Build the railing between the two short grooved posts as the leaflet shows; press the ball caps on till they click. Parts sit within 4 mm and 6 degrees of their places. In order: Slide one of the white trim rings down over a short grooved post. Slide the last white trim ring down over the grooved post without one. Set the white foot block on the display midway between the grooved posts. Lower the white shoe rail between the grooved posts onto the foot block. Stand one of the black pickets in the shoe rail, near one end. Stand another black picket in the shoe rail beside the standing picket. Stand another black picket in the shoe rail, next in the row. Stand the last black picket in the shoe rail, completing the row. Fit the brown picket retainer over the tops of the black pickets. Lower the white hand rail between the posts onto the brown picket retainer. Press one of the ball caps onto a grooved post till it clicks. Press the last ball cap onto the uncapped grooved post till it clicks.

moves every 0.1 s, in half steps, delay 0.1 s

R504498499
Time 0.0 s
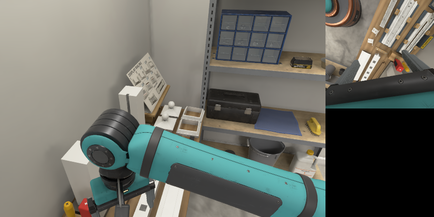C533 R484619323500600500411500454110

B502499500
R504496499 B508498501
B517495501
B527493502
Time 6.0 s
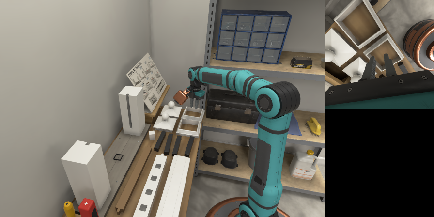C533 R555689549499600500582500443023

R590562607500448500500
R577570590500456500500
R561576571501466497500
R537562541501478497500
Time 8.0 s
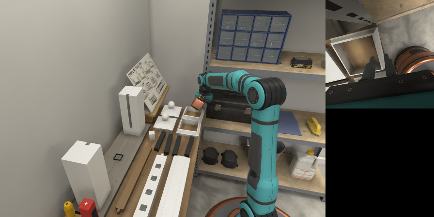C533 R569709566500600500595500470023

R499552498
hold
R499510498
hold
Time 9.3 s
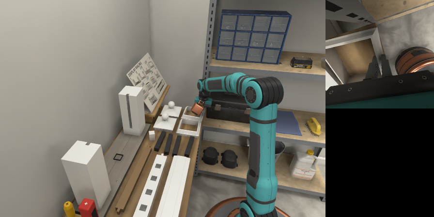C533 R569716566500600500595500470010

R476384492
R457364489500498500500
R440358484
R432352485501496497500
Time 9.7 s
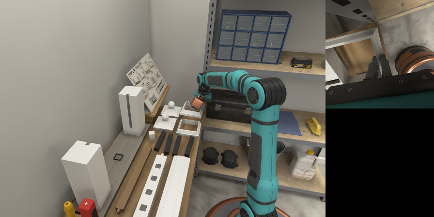C533 R566701565497600500595503468010

R427352483500494496500
R429354482500496500500
R429354476501496502500
R427358472501496502500
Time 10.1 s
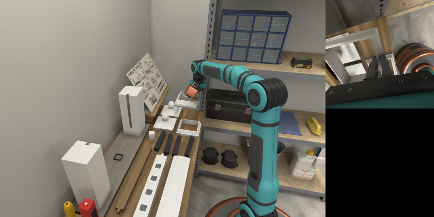C533 R555678563500600500596500472010

R422362464500494500500
R419368456500494500500
R416376442500494500500
R413386430500492500500
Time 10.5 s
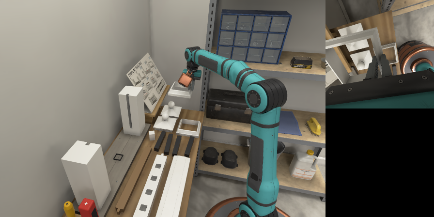C533 R543658558500600500597500474010

R410398417501492502500
R408410405501490502500
R407428392501488502500
R406440384500488500500
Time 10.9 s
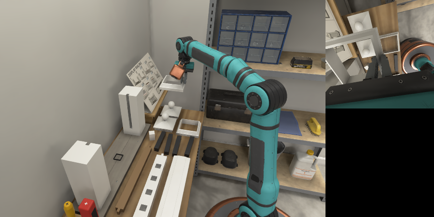C533 R530643546500600500598500478010

R404454378500488500500
R400460380498488501500
R391466390499488503500
R381470402499488503500
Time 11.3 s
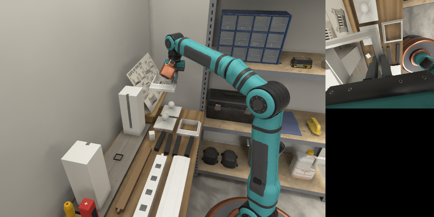C533 R515635528501600501599499485010

R368474429499490503500
R358480458498492501500
R350490495498494501500
R352498522
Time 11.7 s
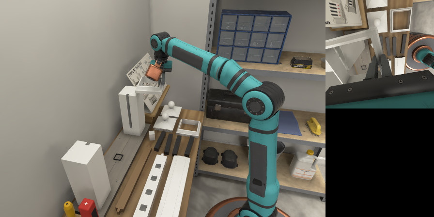C533 R495632518500600500599500490010

R366514536
R390528538
R427540528
R463542514
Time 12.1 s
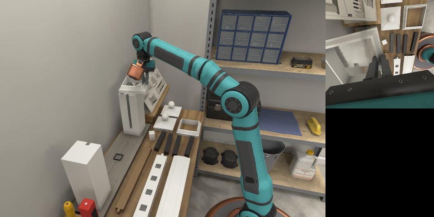C533 R475634523501600500600499491010

R487532505
hold
hold
hold
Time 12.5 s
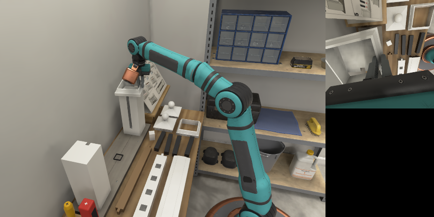C533 R471639524500600500600500491010

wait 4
R506498500
hold
hold
hold
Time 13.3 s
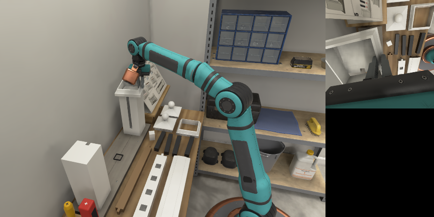C533 R471639524500600500600500491010

hold
R502498499500500500540
R502496499500500500540
R502494499500500500540
R504488499500498500523
